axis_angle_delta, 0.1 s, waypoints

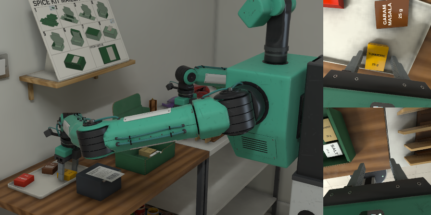R 505 -225 942, 0 -1 -100, 0 -100 1, 60. L 726 258 844, 14 0 -99, 7 -100 1, 67. Base. Camera -468 1474 1652, 51 -80 -31, -84 -54 1

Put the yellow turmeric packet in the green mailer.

right position: 0.0 0.0 -0.1
left rotation: 0.06 -0.18 0.98 0.5; gripper: 3.1
base: 0.0 0.0 0.0
